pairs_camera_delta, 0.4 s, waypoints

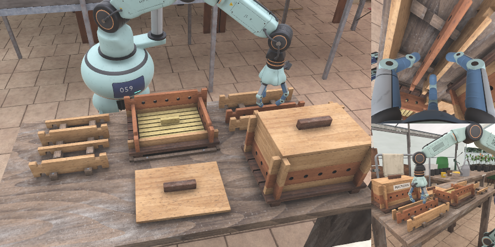R 314 -90 1158, 1 76 64, 17 63 -75, 60, tips 0 -38 147, 33 19 146, -32 19 146. Base. Camera 775, -1 -77 -64

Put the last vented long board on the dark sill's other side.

position x=+3 y=+7 z=+5 rotation rx=-0.1 ry=+0.3 rz=-0.4 grip=+1 thumb thumb_x=+0 thumb_y=+0 thumb_z=+0 index index_x=+0 index_y=+0 index_z=+0 middle middle_x=+0 middle_y=+0 middle_z=+0
